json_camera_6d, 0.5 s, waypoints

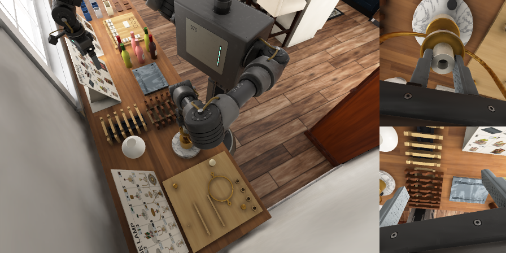R -429 -289 864, 0 49 87, -72 -60 34, 110. L -18 8 995, 0 49 87, 56 72 -40, 31. Base. Camera 1079, 0 -49 -87
{"right": {"position": [-0.429, -0.289, 0.864], "rotation": [-0.690, 0.630, -0.355, -0.723, -0.604, 0.335], "gripper": 0.110}, "left": {"position": [-0.018, 0.008, 0.995], "rotation": [0.827, -0.489, 0.277, 0.562, 0.723, -0.402], "gripper": 0.031}, "base": [0.000, 0.000, 0.000]}

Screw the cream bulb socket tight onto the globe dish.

{"right": {"position": [-0.428, -0.290, 0.864], "rotation": [-0.690, 0.630, -0.356, -0.723, -0.603, 0.336], "gripper": 0.110}, "left": {"position": [-0.018, 0.008, 0.995], "rotation": [0.828, -0.489, 0.277, 0.561, 0.723, -0.403], "gripper": 0.046}, "base": [0.000, 0.000, 0.000]}
